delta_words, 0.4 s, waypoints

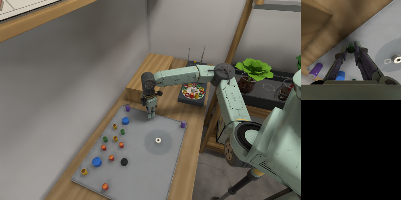R -25 718 601, 0 100 0, 52 0 -85, 20. Base. Camera 762, -2 71 70, 100 3 0

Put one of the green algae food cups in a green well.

R right 30 up 70 away 10 close 4 B500500500
